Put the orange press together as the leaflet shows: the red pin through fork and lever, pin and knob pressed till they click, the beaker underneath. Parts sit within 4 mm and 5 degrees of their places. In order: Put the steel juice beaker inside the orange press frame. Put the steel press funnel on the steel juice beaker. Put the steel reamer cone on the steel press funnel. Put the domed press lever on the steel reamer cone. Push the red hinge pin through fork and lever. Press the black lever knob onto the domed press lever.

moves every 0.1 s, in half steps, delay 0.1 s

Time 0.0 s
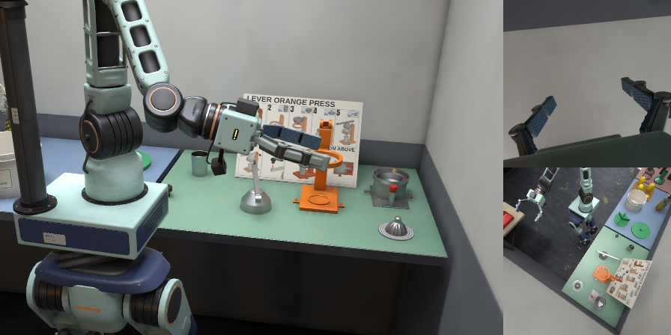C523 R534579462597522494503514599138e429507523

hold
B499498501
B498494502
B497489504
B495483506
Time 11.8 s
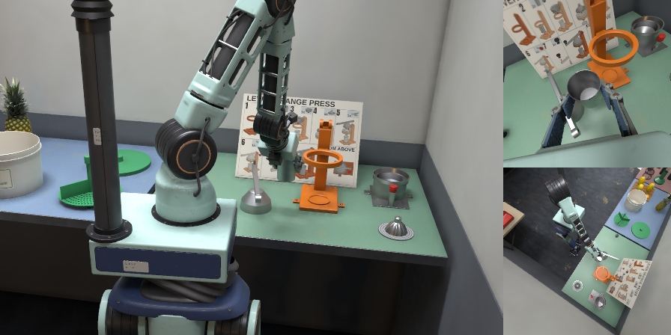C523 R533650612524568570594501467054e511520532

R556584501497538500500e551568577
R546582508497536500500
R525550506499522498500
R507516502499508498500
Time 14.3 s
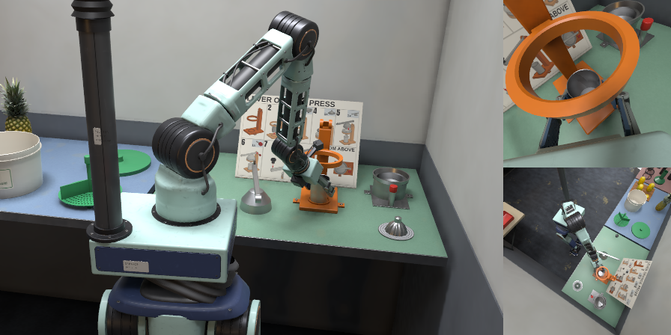C523 R559675633543568559581500441076e525546558

R500500500500500500540
R500500500501500502534
hold
R500500500
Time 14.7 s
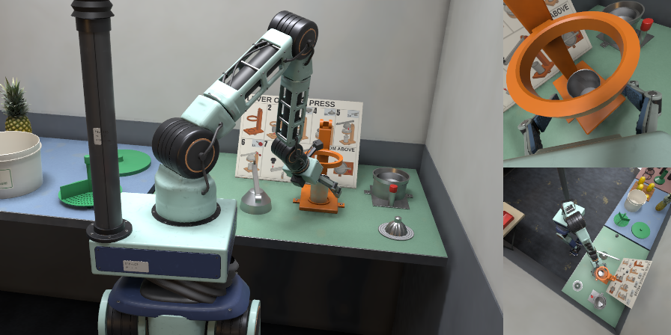C523 R559675633543568559581500441132e525546558

hold
R498498497
R480486473
R460474447e491466472
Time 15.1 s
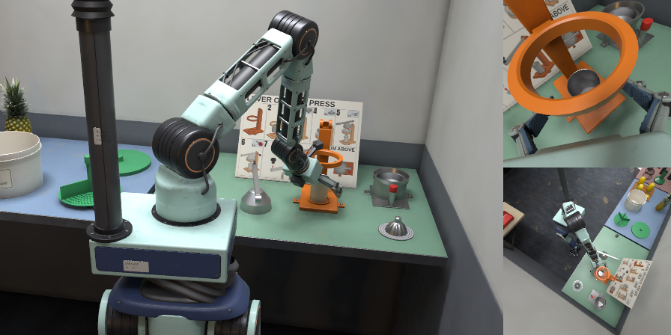C523 R558674632543568559581500441138e525546558

R453468435
R457462437
R470444447
R485422454498502501500
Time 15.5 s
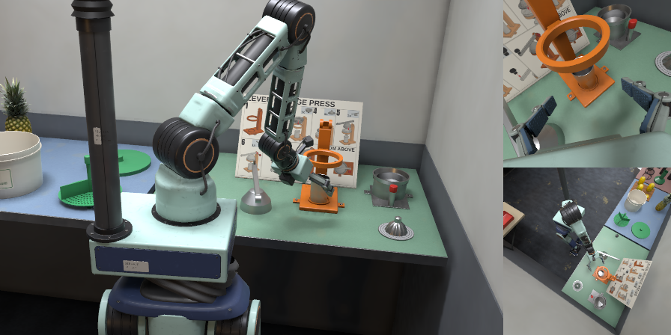C523 R550668619543568560581500441138e522537551

R496410458497504502500
R506408465497504502500
R530414483495506504500
R554424502494508505500
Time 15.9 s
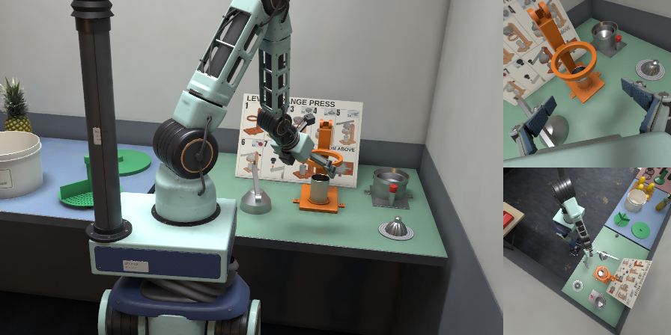C523 R549647609544569557580500440138e507520537

R576442521495508506500
R586464535496506505500
R591484544495506504500
R589494548495506504500
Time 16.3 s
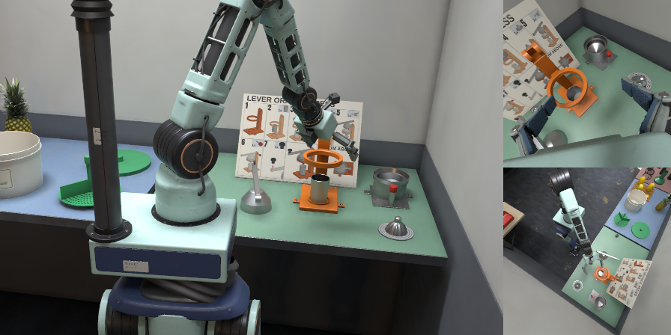C523 R563636614544573553577501436138e502516533

R587502552497506502500
R587510552496506501500
R585518556496506501500
R580524560498506501500
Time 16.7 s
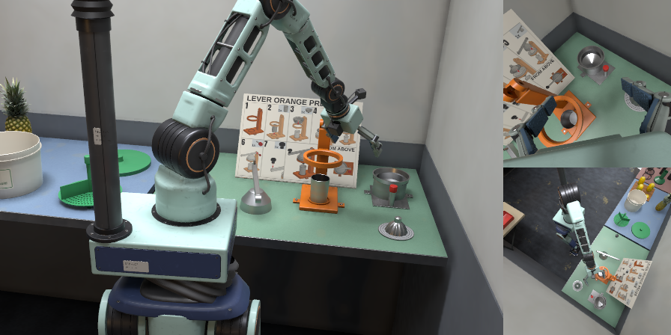C523 R585637626544577547574500432138e508524544

R579532558
R576536558500504500500
R575538559497504500500
R571540561497504500500
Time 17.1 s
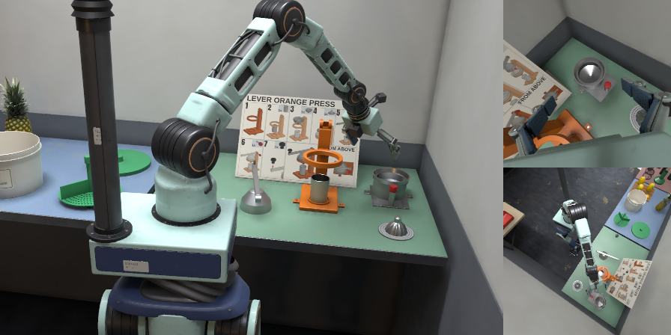C523 R602644639544578545571501430138e517538558

R575542559500504500500
R569538555
R544524535502502499500
hold
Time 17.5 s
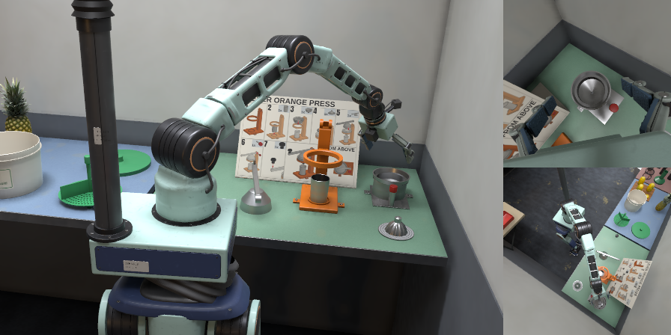C523 R616651651544579543570500428138e525559569

hold
hold
hold
hold
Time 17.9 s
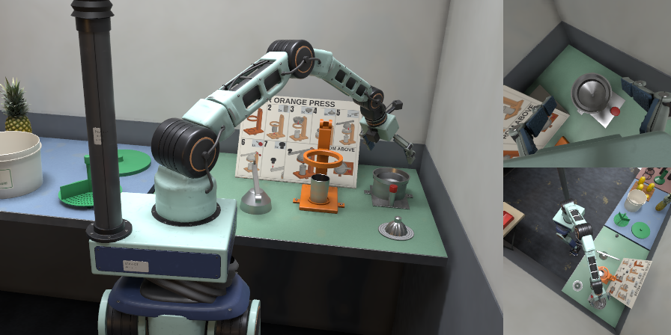C523 R618653652544579543569500428138e526562570

R504524502
R508550504
R509560506
R508550507
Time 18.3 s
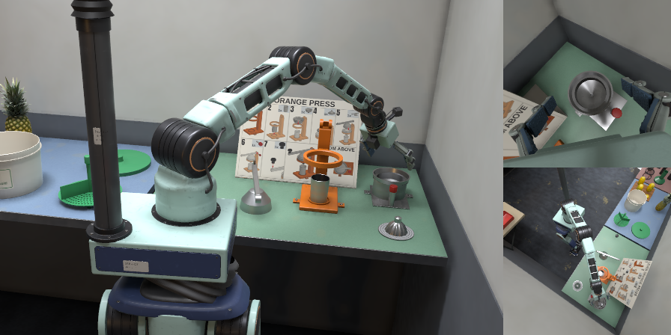C523 R619660653544579543569500428138e527566571

R506542505
R508536507
R508534507
R508530507
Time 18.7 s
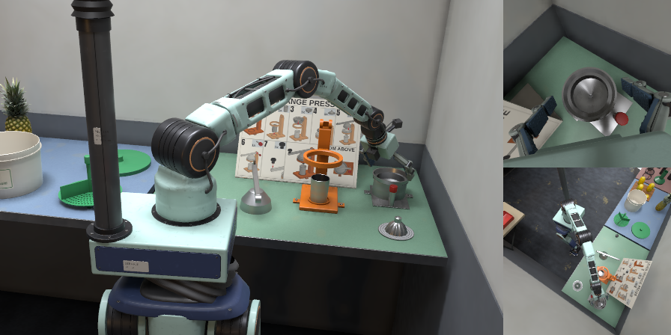C523 R620669654544579543569500428138e529574573

R505518504
hold
hold
hold
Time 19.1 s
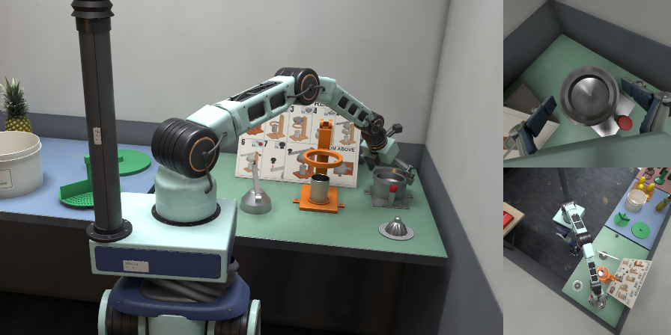C523 R621672655544579543569500428138e530579573

R500502500500500500472
hold
R500500500
hold
hold
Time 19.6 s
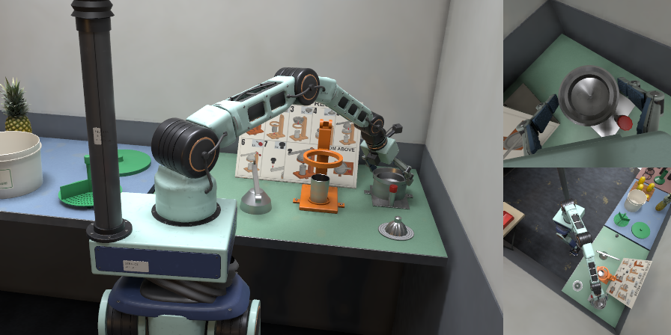C523 R621672655544579543569500428121e530579573

hold
R500494500
R500468500
R500438500
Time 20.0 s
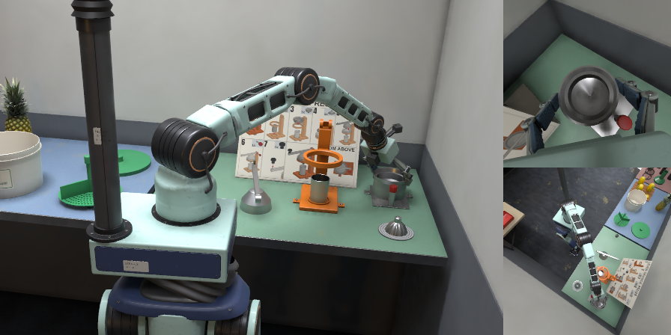C523 R621672655544579543569500428120e530579573

R497424500
R495426496
R478430484498498501500e473430490
R457430470
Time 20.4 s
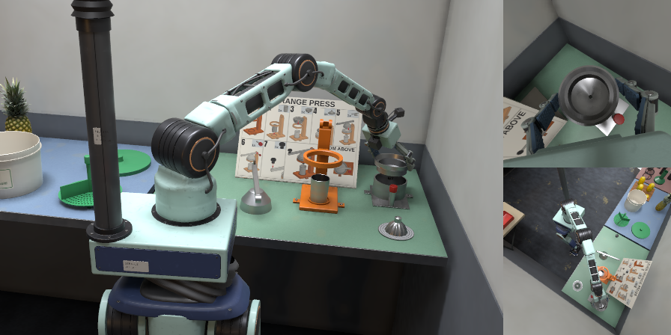C523 R621657655544579543569500428120e528569572

R442430459500498500500
R435436454
R430442453498496501500
R425446454498496501500
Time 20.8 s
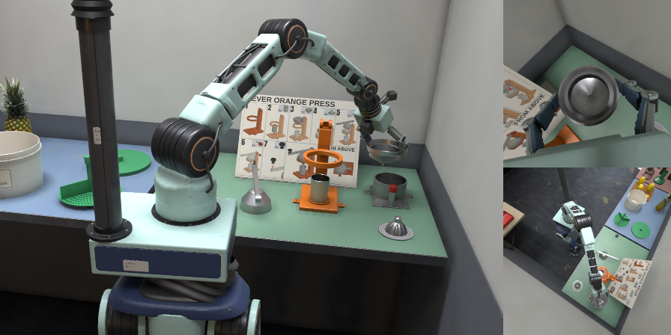C523 R609642646544578544571500429120e519547566

R422450456498496501500
R419456459498496501500
R413464461498494501500
R406474465498494501500
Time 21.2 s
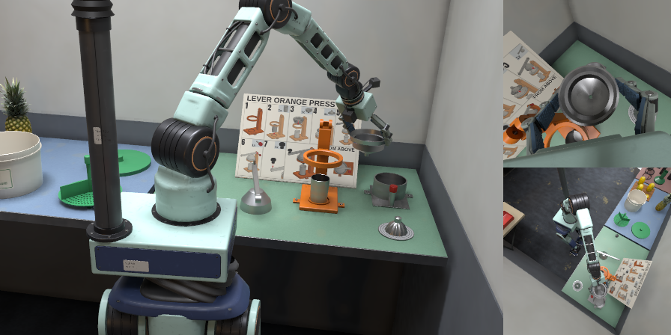C523 R592631636543578545573500431120e507529555

R404484472498492501500
R404492482498490501500
R410504503500488503500
R420516523500488503500
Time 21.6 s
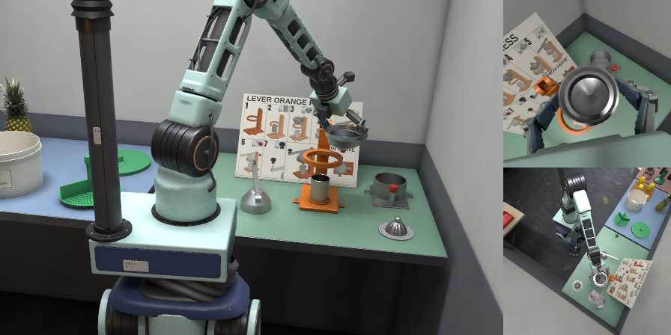C523 R574627630541578547576499435120e495519546

R451538522498490501500
R478552511
R496536505
hold
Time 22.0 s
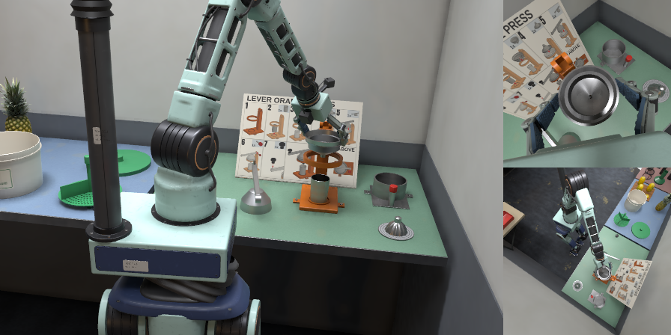C523 R560634633537579550581499441120e495519548

hold
hold
R502508499
R502516499502500499500
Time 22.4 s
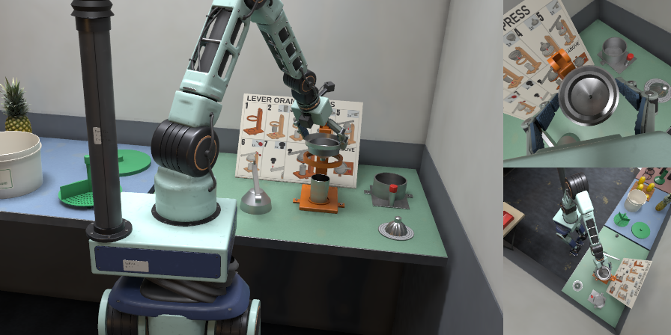C523 R560635633536579550581500441120e496520548

R502520499
R500522500
R500524500
R500528500
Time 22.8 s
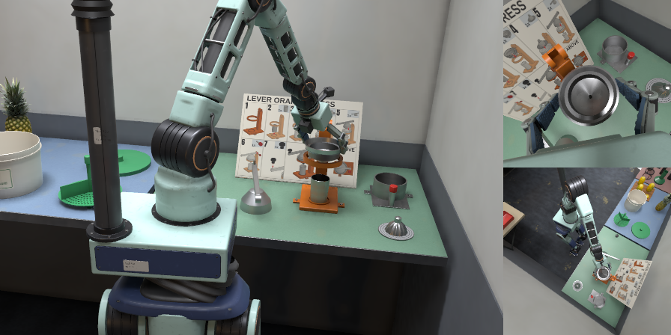C523 R560639633537578550581500441120e499521549

R500524500
R499520498
R499512498
hold
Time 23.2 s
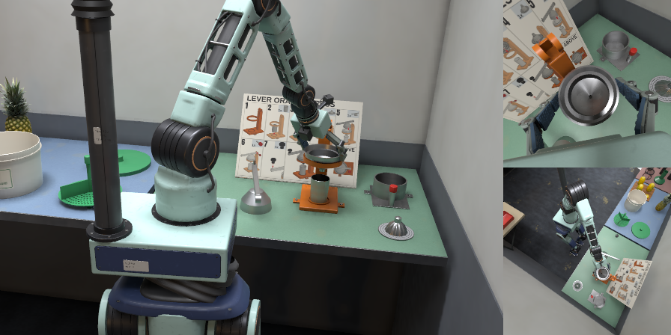C523 R560645633537578550581500441120e502524551

hold
R500500500500500500500
hold
hold
hold
R500500500500500500518
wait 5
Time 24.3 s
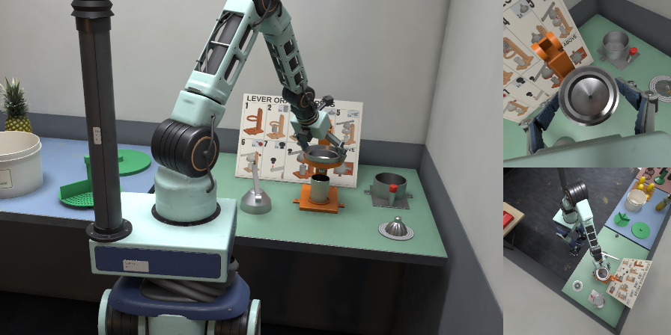C523 R560645633537578551581500441121e502524551

hold
hold
R500498500
R493476490
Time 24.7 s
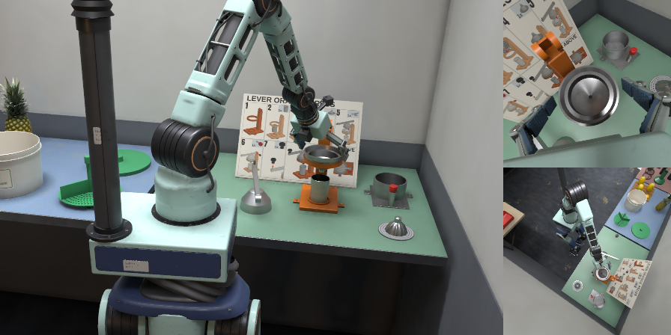C523 R560645633537578551581500441138e502524551

R486450475498500501500
R502446456498504501500
R529460443498508501500
R553480435497510502500
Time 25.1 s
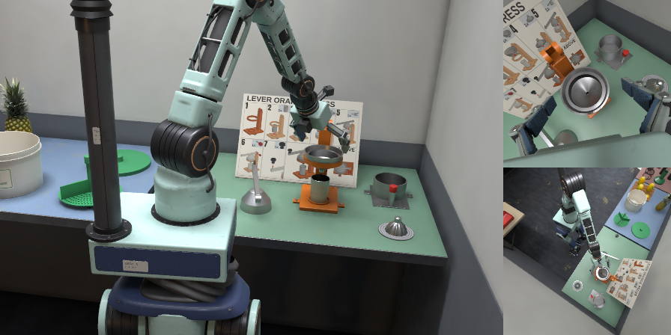C523 R560636626538578549580500440138e497519545

R564492432498512504500
R568504434496514505500
R572510436495516504500
R570520440495518504500
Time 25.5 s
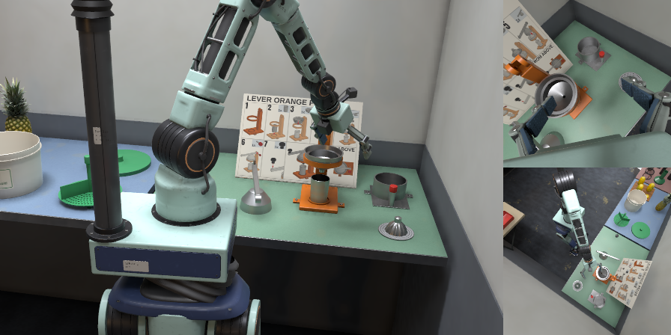C523 R574635612540581544574501432138e501517537

R571528441496522505500
R572534446495522506500
R571540449494522505500
R568548454495520504500
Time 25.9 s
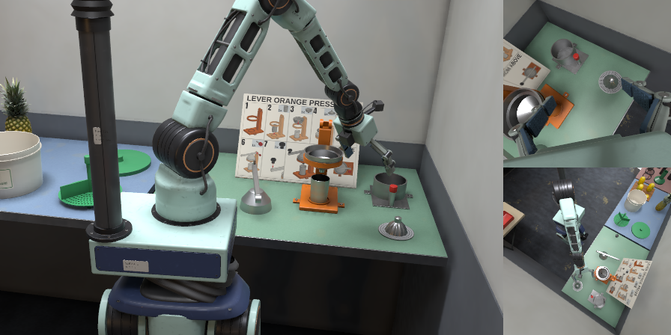C523 R588640601542583536564501423138e508521538

R564556459497518502500
R562564466496514501500
R557568472497510500500
R535546484
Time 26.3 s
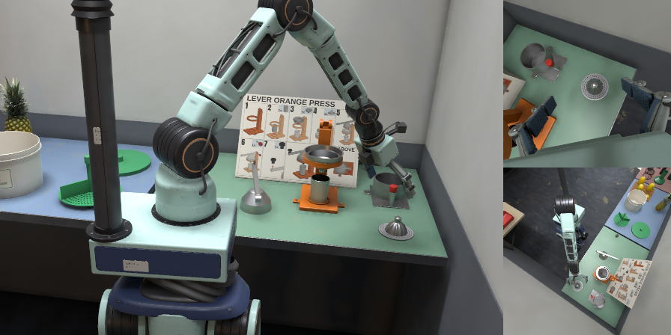C523 R605654591544586527552500415138e519530543

R511518492500502500500
hold
hold
R504528505500500500460
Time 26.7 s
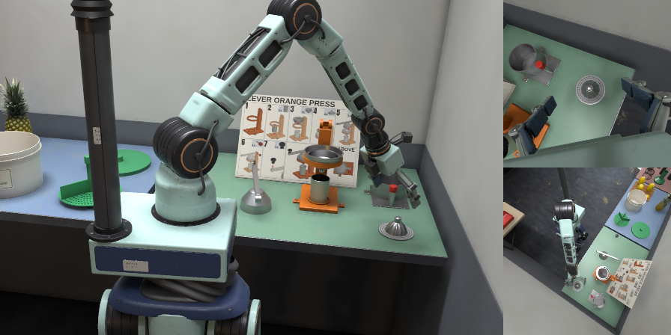C523 R607659590544586526551500414138e524534544

R508556507500500500460
R508562507500500500460
R508550507502500499460
R506542505502500499460
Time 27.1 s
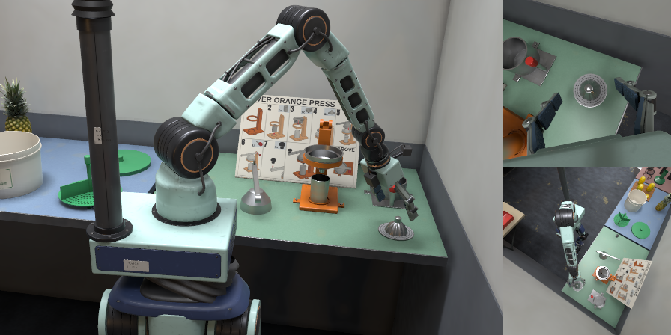C523 R609669591544586526550500414111e529540546

R509536506500500500460
R505522504500500500463
hold
hold
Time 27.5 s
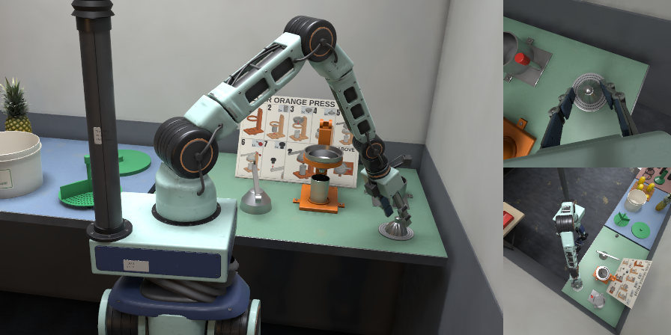C523 R610676592544586526550500414060e533546547

hold
R500500500500500500460
R500500500500500500460
R500500500500500500462
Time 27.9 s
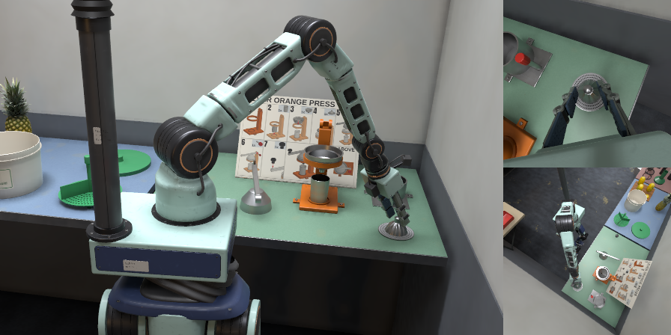C523 R610675592544586526550500414041e533546547

hold
hold
hold
R500494500
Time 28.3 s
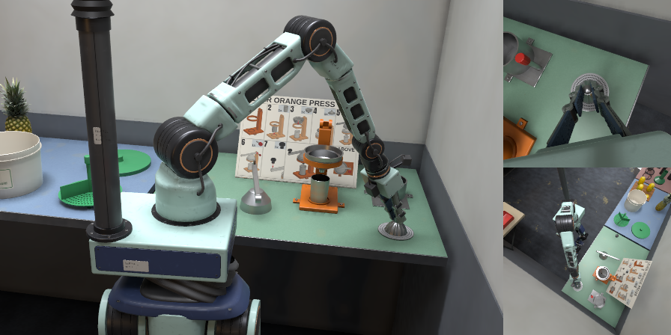C523 R610675592545586526550500414019e533546547

R498466501
R495436506500498500500
R483416518500496500500
R472414529500494500500
